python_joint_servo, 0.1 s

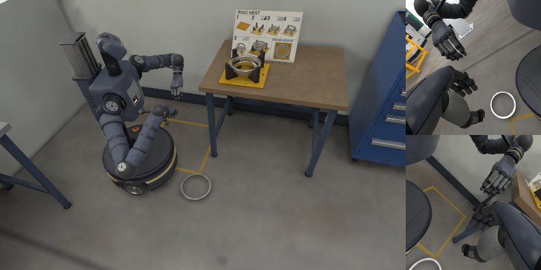R joints 51 57 -38 135 103 -74 -20, 334 -111 664, 0 14 -99, 0 99 14, 39, tips 15 20 125, 21 74 126, 4 74 125, -13 75 121, -27 76 109. L joints 51 55 -39 135 102 -74 -19, 334 106 664, 0 -14 -99, 0 99 -14, 39, tips 15 -19 124, 21 -74 126, 4 -74 126, -12 -74 121, -28 -76 110. Torso joints 314. Base. Camera 743 -1124 1624, -15 68 -72, 99 13 -8
right.servo_j([0.886, 0.988, -0.669, 2.364, 1.790, -1.291, -0.346])
right.gripper.move(0.039)
right.move_thumb(0.015, 0.020, 0.125)
right.move_index(0.021, 0.074, 0.126)
right.move_middle(0.004, 0.074, 0.125)
right.move_ring(-0.013, 0.075, 0.121)
right.move_little(-0.027, 0.076, 0.109)
left.servo_j([0.898, 0.968, -0.683, 2.364, 1.777, -1.293, -0.328])
left.gripper.move(0.039)
left.move_thumb(0.015, -0.019, 0.124)
left.move_index(0.021, -0.074, 0.126)
left.move_middle(0.004, -0.074, 0.126)
left.move_ring(-0.012, -0.074, 0.121)
left.move_little(-0.028, -0.076, 0.110)
torso.move(0.314)
base.move(0.000, 0.000, 0.000)

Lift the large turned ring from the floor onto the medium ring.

right.servo_j([0.903, 0.984, -0.665, 2.362, 1.803, -1.300, -0.336])
right.move_thumb(0.014, 0.019, 0.124)
right.move_little(-0.027, 0.077, 0.109)
left.servo_j([0.916, 0.964, -0.678, 2.361, 1.789, -1.303, -0.318])
left.move_middle(0.004, -0.073, 0.126)
left.move_ring(-0.013, -0.075, 0.121)
torso.move(0.287)
